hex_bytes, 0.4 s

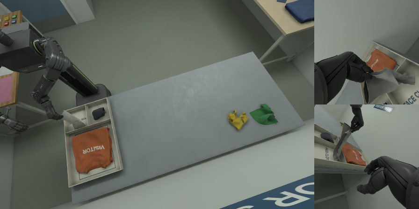R -1062 986 220, 33 93 -17, 82 -37 -43, 41, tips 13 12 105, 18 65 105, 4 66 106, -10 66 102, -24 67 92. L -774 943 270, 28 96 -9, -17 14 98, 0, tips 12 -32 105, 21 -38 104, 2 -39 106, -10 -38 102, -23 -40 92. Base. Camera 1187, -6 93 35, 100 7 0

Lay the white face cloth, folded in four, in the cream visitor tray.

8008008008008008007D980080080080080080080080080080080080080080080086F97F8DA7D37FB7E4FFF800800800800800800800800800800800800800800800800800800
